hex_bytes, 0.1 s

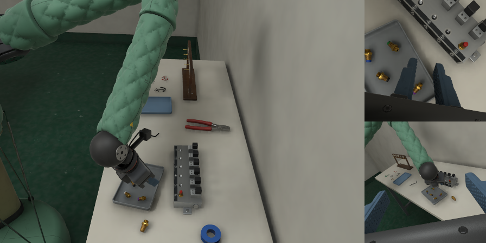R -356 336 259, 64 19 74, 74 9 -67, 110. L -57 683 593, 43 84 32, 59 0 -81, 25. Camera 1563, 3 62 78, 100 -5 0

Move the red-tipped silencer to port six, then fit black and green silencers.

8008008008008008000007DF7D07F98DD87B6DAC69
